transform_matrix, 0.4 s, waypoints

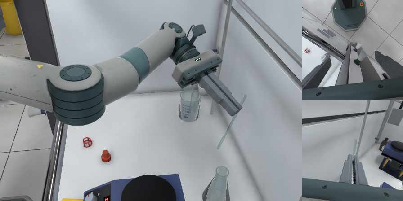R 494 -866 350, -21 -91 -37, -98 22 0, 5. L 362 -3 398, 0 0 -100, 0 100 0, 128. Camera -66 -1047 813, 62 48 -62, 62 -79 0
right matrix: -0.081 -0.975 -0.206 0.494 -0.359 0.221 -0.907 -0.866 0.930 0.001 -0.368 0.350; gripper: 0.005
left matrix: -1.000 0.000 -0.002 0.362 0.000 1.000 0.002 -0.003 0.002 0.002 -1.000 0.398; gripper: 0.128

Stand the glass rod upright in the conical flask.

right matrix: -0.059 -0.967 -0.249 0.474 -0.220 0.256 -0.941 -0.877 0.974 -0.001 -0.228 0.322; gripper: 0.000
left matrix: -1.000 0.001 -0.002 0.362 0.001 1.000 0.001 -0.003 0.002 0.001 -1.000 0.398
